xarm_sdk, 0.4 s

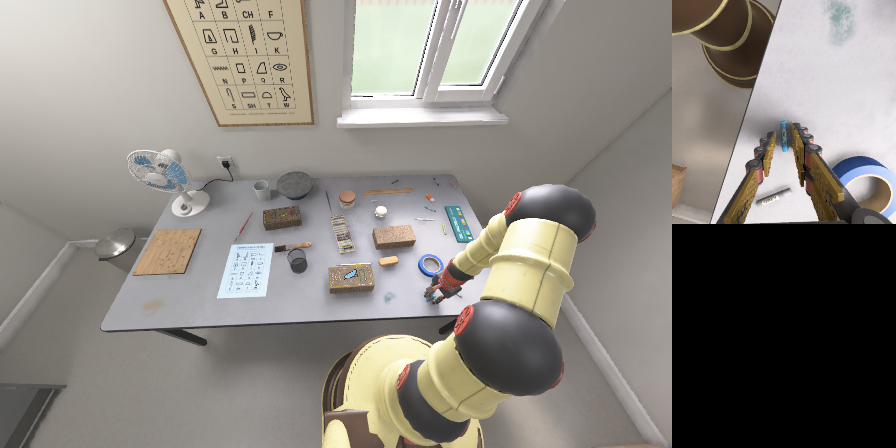R 362 -251 22, 0 1 -100, 92 38 0, 26. Base. Head -3 53. Camera 51 184 993, 60 -3 -80, -5 -100 0
arm.set_servo_cartesian([361.7, -251.5, 22.4, -180.0, -0.4, 112.6])
arm.set_gripper_position(169)
base.move(0.0, 0.0, 0.0)
head.move(-2.9, 52.8)

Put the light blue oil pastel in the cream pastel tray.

arm.set_servo_cartesian([361.5, -251.2, 20.8, -180.0, -0.3, 112.7])
arm.set_gripper_position(45)
base.move(0.1, -0.1, 0.0)
